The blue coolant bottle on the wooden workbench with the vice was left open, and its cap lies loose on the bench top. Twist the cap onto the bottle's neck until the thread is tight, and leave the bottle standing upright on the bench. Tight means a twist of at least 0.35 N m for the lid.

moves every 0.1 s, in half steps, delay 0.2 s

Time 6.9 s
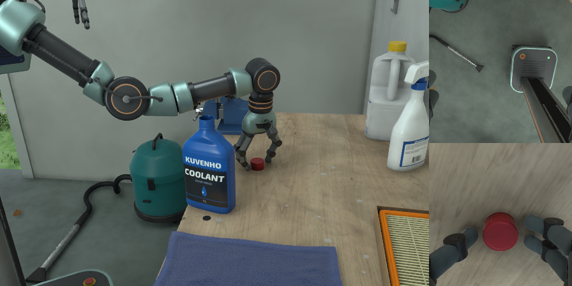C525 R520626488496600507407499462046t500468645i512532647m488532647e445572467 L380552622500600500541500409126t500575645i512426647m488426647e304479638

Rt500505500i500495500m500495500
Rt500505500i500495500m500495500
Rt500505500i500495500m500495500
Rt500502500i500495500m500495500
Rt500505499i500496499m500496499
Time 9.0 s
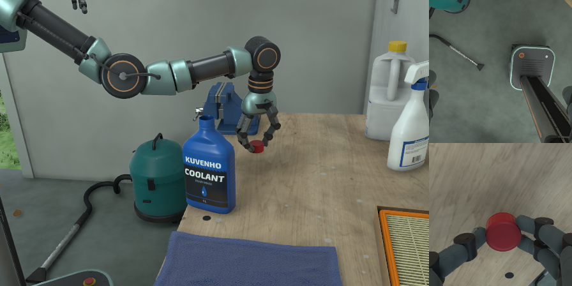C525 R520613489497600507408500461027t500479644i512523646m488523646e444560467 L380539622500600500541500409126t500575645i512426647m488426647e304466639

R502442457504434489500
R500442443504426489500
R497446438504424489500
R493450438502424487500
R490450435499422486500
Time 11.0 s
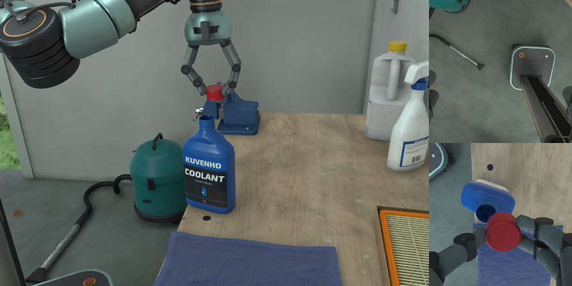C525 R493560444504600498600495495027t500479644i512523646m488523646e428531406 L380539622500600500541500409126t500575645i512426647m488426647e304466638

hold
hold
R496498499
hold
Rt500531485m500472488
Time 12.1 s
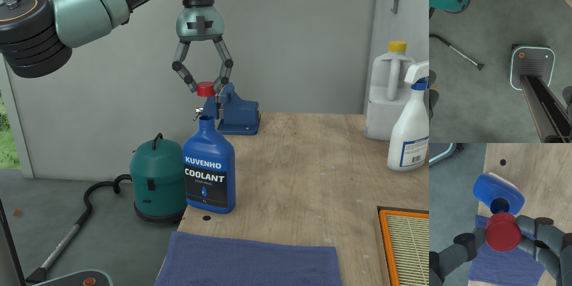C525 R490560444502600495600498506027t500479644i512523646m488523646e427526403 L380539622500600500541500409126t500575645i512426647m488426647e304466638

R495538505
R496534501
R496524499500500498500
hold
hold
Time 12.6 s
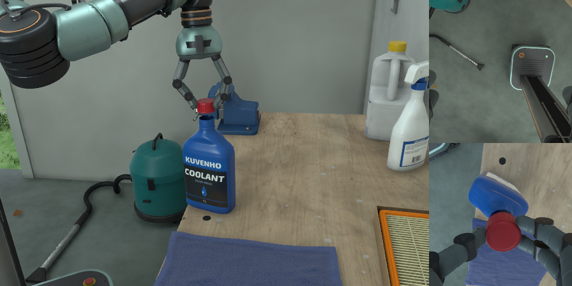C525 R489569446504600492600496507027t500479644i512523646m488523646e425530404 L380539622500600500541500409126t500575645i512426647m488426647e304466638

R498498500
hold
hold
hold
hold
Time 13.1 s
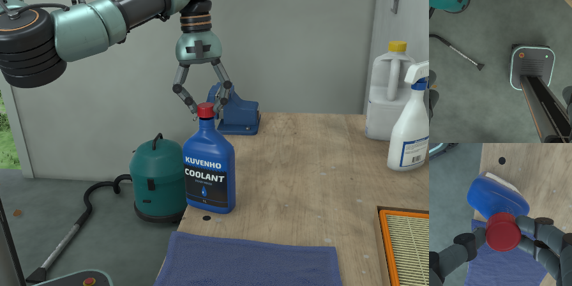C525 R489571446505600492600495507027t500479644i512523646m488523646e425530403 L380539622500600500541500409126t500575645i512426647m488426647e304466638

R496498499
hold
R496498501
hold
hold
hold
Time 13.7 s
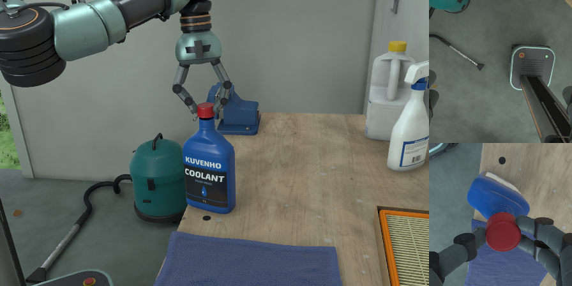C525 R489571446505600492600495507027t500479644i512523646m488523646e424529403 L380539622500600500541500409126t500575645i512426647m488426647e304466638

R498502498i500472488
R498504498
R496506499
R496508499
R498510498
R498510500
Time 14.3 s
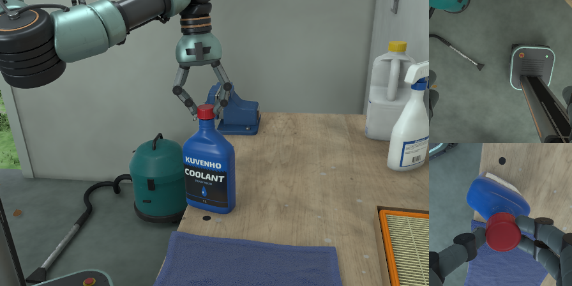C525 R489572446505600492600495507027t500478644i512523646m488523646e424530403 L380539622500600500541500409126t500575645i512426647m488426647e304466638

hold
hold
hold
R496500499t500532483i500473489m500473489
R498506498
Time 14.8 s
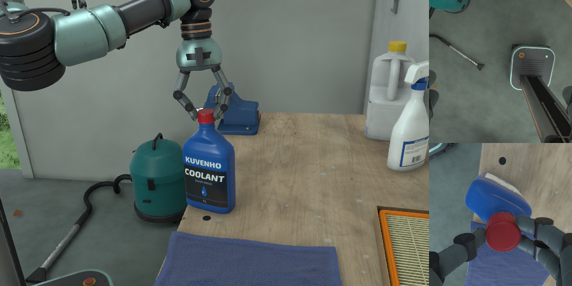C525 R489574446505600492600495507027t500478644i512523646m488523646e424531403 L380539622500600500541500409126t500575645i512426647m488426647e304466638

R498510498
R498512500
R498512498502500502500
R498512498507500505500
R498518498509500506500
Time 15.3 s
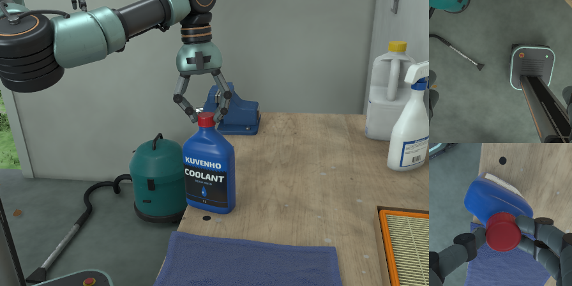C525 R489576446505600492600495507027t500479644i512523646m488523646e424532403 L380539622500600500541500409126t500575645i512426647m488426647e304466638

R498520498512500508500
R500522498509516506500
R500524500507542505500
R498526500505562503500
R498526500503574504500
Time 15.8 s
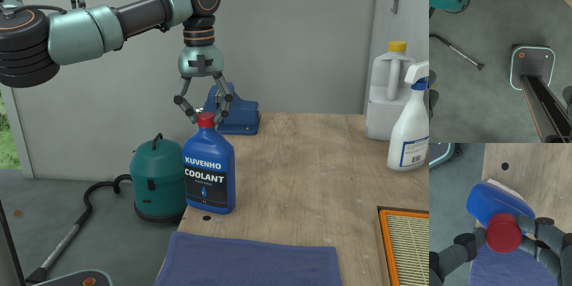C525 R489577445502600498600498502027t500479644i512523646m488524646e423530402 L379539622500600500541500409126t500575645i512426647m488426647e304466639

R500526500501578504500
R502528500501580504500
R502528500502578502500
R502528500502576502500
R502528498503560504500
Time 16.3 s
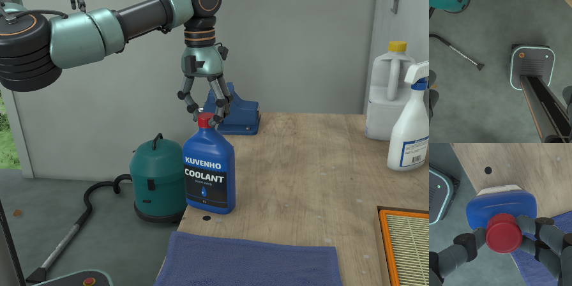C525 R489577446501600499580498440027t500479644i512523646m488524645e424532403 L379539622500600500541500409126t500575645i512426647m488426647e304466638

R501528496503540504500
R501530496502530502500
R500530498500528502500
R500528498500526502500
R502528498502526502500
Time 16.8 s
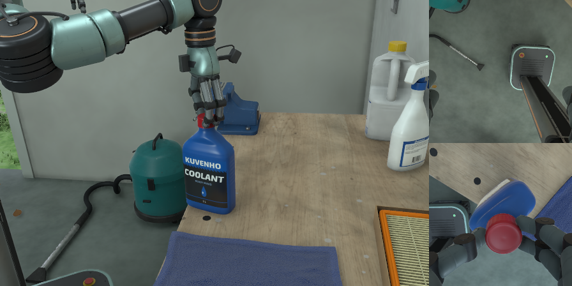C525 R489577446502600498542498409027t500479643i512523646m488523645e424532403 L379540622500600500541500409126t500575645i512426647m488426647e304466638

R501530496503526504500
R501530496503528504500
R501530496502538502500
R501530496502558502500
R501530496503572504500
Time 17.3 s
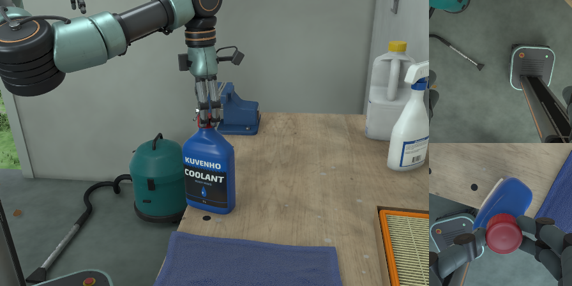C525 R490577446502600497519497402027t500479643i512523646m488524645e424534404 L379539622500600500541500409126t500575645i512426647m488426647e304466638

R503530495503580504500
R501530496502580502500
R501530496502582502500
R501530496502582502500
R501530496502580502500
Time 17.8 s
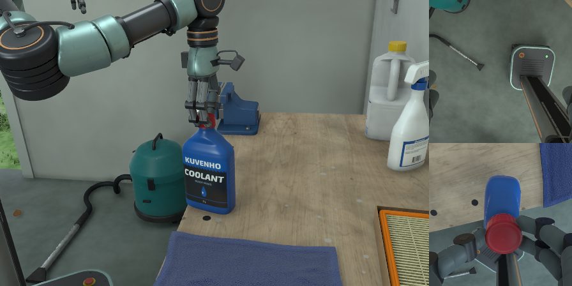C525 R490577446500600497457498410027t500479643i512523646m488524645e425536406 L379540622500600500541500409126t500575645i512426647m488426647e304466638

R501530496502580502500
R501530496502582502500
R501530496502580502500
R499530496500580502500
R501530496501580504500
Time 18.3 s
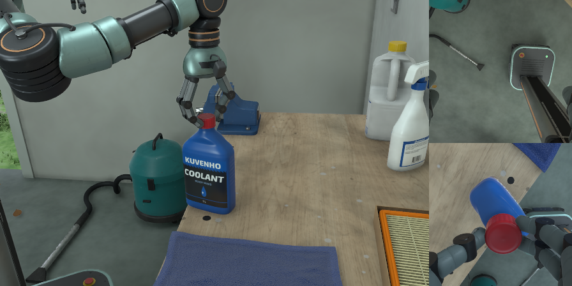C525 R490578446499600498407499463027t500479643i512523645m488523645e425537406 L379539622500600500541500409126t500575645i512426647m488426647e304466638

R501530496503580504500 L505498495
R501530494502580502500
R499530494500580502500
R499530496500582502500
R499530496500580502500
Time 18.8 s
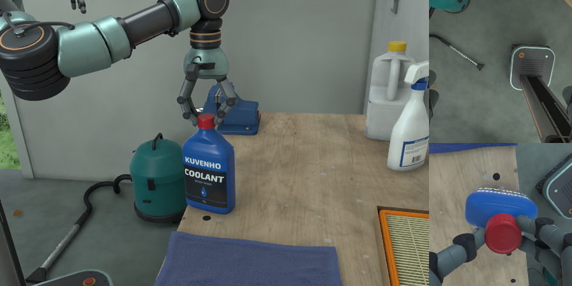C525 R490578445498600501406498535027t500479643i512523645m488523645e425536406 L379539622500600500541500409126t500575645i512426647m488426647e304466638

R499530496500580502500
R499530496500580502500
R499530496500576502500
R499530496501572504500
R499530496501560504500
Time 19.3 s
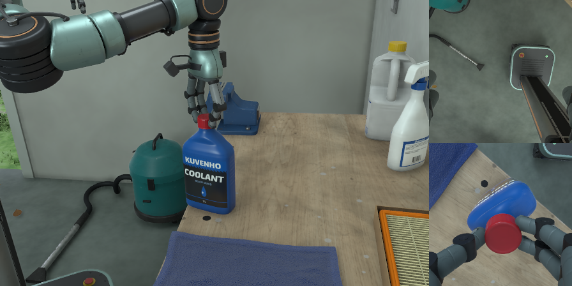C525 R490578445499600502454498589027t500479643i512523645m488523645e424532403 L379539622500600500541500409126t500575645i512426647m488426647e304466638

R499530496500548502500
R501532496500534502500
R501530496500530502500
R501530496500524502500
R501532494501518504500
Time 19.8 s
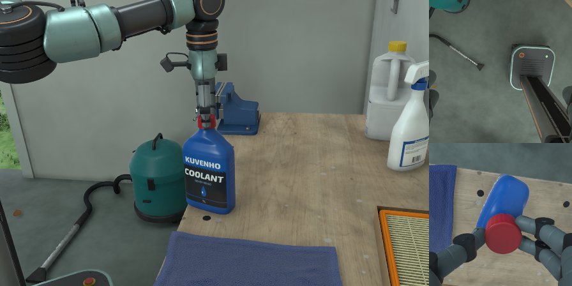C525 R490578445500600503502497600027t500479643i512523645m488523645e423529402 L379539622500600500541500409126t500575645i512426647m488426647e304466638

R501532494501512504500
hold
R501532494500504502500
hold
hold
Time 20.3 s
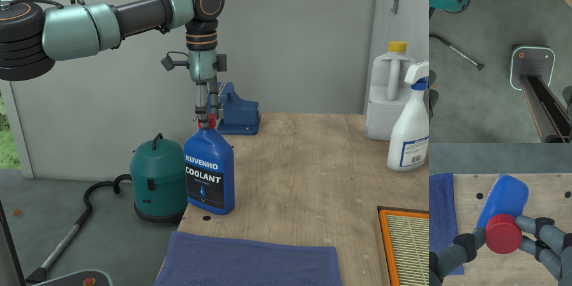C525 R490578445500600503514497599027t500479643i512523645m488524645e423527401 L379539622500600500541500409126t500575645i512426647m488426647e304465638

hold
R501534494
R501536494
R501538494
R501540494501508504500
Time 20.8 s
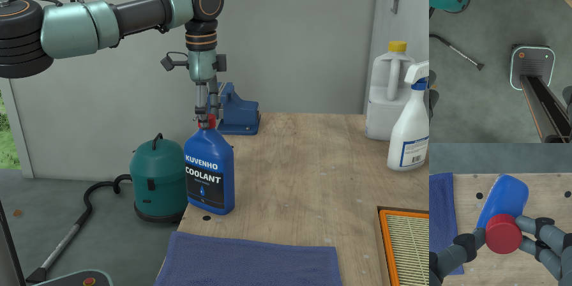C525 R490578445501600503514496599027t500479643i512523645m488524645e423526401 L379539622500600500541500409126t500575645i512426647m488426647e304465638

R501540494501512504500
R501540494501512504500
R503540493499514504500
R503540493499516504500
R503540493501514504500
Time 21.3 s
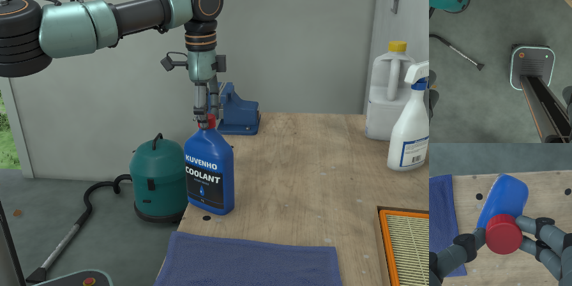C525 R490578445501600504518496598027t500479643i512523645m488524645e423526401 L379539622500600500541500409126t500575645i512426647m488426647e304465638

R501540494
hold
hold
R505498495t500519493i500483495m500483496
R503494493t500503499i500497500m500497500
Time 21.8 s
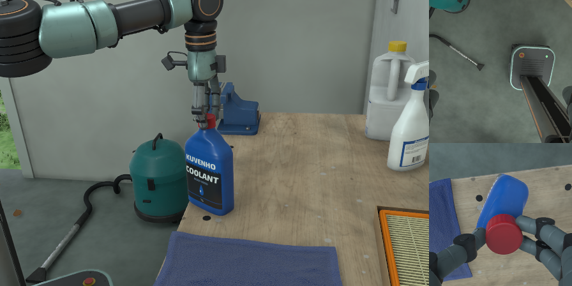C525 R490578445501600504524496597027t500479643i512523645m488524645e423526401 L379539622500600500541500409126t500575645i512426647m488426647e304465638

R501500496t500499500i500501500m500501500
Rt500498500i500502500m500502500
R492496499t500497500i500503500m500503500
R494492499t500494500i500506500m500506500
R498482498t500481501i500517500m500516500
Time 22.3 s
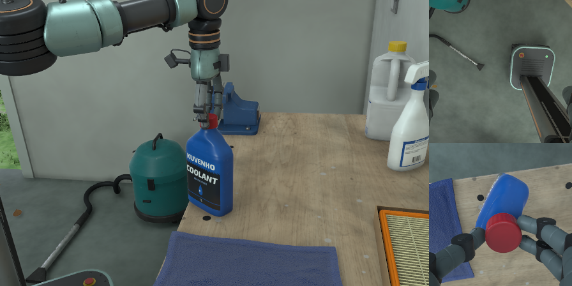C525 R490577444499600504526496596032t500477643i512525646m488526646e423525400 L381539622500600500541500409126t500575645i512426647m488426647e304465638

R500474498t500475502i500526500m500523501
R500462500t500476502m500521501
R496450501
R496442499t500493500i500505500
R496440499
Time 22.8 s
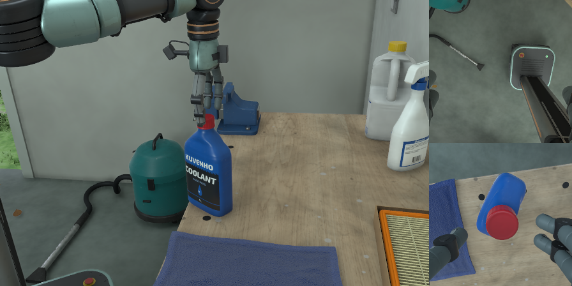C525 R490572444499600504526496596077t500453646i512548647m488547647e423521400 L380539622500600500541500409126t500575645i512426647m488426647e304466638

R496446501
R496458499m500501500
R498470498
R498480500
R496490501
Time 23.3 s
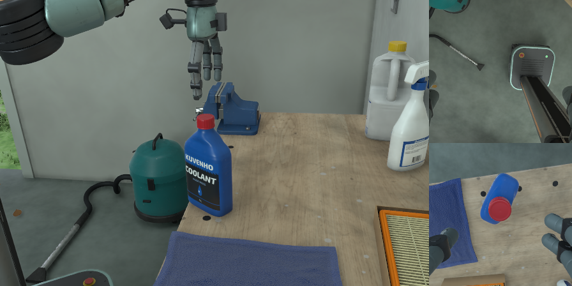C525 R490557444500600504526496596089t500446646i512553647m488552647e425521401 L380539622500600500541500409126t500575645i512426647m488426647e304466638

R496496499
hold
hold
hold
hold
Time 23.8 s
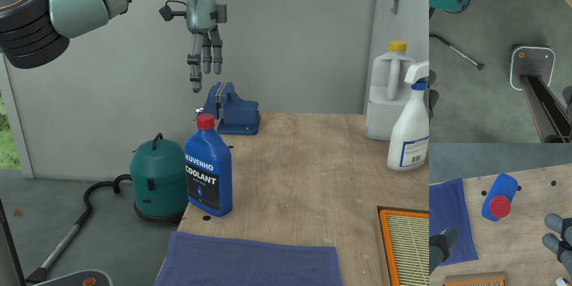C525 R490555444499600504526496596089t500446646i512553647m488553647e426522402 L380539622500600500541500409126t500575645i512426647m488426647e304466638

R498500500
hold
hold
hold
hold
hold
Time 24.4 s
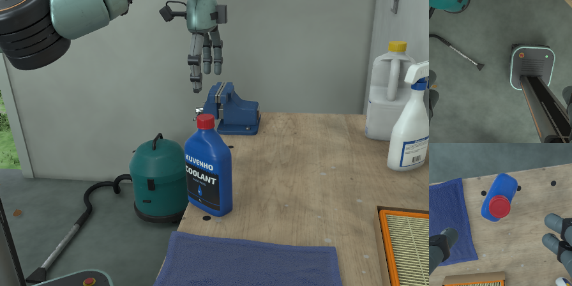C525 R490555444499600504526496596089t500446646i512553647m488553647e427523402 L380539622500600500541500409126t500575645i512426647m488426647e304466638

hold
hold
hold
hold
hold
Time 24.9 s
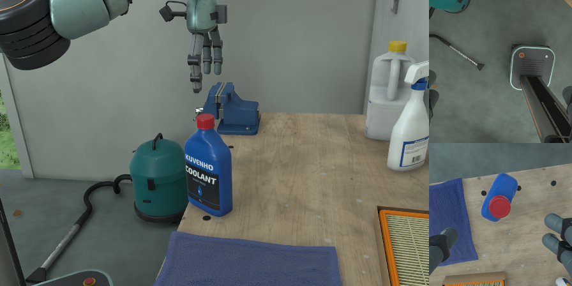C525 R490555444499600504526496596089t500446646i512553647m488553647e427523402 L380539622500600500541500409126t500575645i512426647m488426647e304466638

done
